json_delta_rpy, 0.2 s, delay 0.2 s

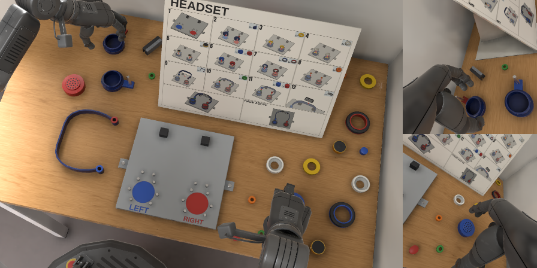R 444 -248 120, 0 0 -100, 96 27 0, 96, tips 15 -12 123, 24 105 124, 6 106 125, -10 40 66, -21 39 60. L 578 328 98, -1 0 -100, -87 50 1, 59, tips 15 -11 124, 24 -85 126, 6 -86 125, -10 -40 66, -21 -39 59. Base. Camera 203 -222 1083, 30 20 -93, 58 -81 1

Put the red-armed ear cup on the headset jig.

{"right": {"position": {"x": 0.4, "y": 0.0, "z": -0.2}}, "left": {"position": {"x": 9.0, "y": 4.7, "z": -12.7}, "rotation": {"roll": -0.4, "pitch": -0.2, "yaw": -0.9}, "grip": 0.64, "thumb": {"thumb_x": 0.1, "thumb_y": 2.6, "thumb_z": -0.1}, "index": {"index_x": -0.1, "index_y": -1.1, "index_z": -0.1}, "little": {"little_x": -0.3, "little_y": -0.1, "little_z": 1.3}}}
